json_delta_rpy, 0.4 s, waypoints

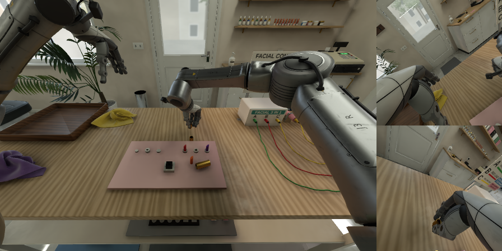R 685 20 65, 0 0 -100, 87 -50 0, 9, tips 16 37 135, 25 63 135, 7 61 136, -11 56 131. L 607 294 330, 0 0 -100, -100 0 0, 104, tips 9 10 133, 25 -112 135, 7 -113 135, -11 -113 131. Camera 144 6 449, 81 4 -59, 5 -100 0

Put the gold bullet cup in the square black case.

{"right": {"position": {"x": -81.4, "y": 26.0, "z": 40.0}, "rotation": {"roll": 0.1, "pitch": 0.1, "yaw": -5.1}, "grip": 0.00, "thumb": {"thumb_x": 1.0, "thumb_y": 7.5, "thumb_z": -2.0}, "index": {"index_x": -0.2, "index_y": -2.7, "index_z": -0.8}, "middle": {"middle_x": -0.6, "middle_y": -3.8, "middle_z": -1.7}, "ring": {"ring_x": 0.0, "ring_y": 0.7, "ring_z": 0.0}}, "left": {"position": {"x": 0.0, "y": -0.4, "z": 0.3}, "rotation": {"roll": 0.1, "pitch": 0.0, "yaw": 0.0}}}
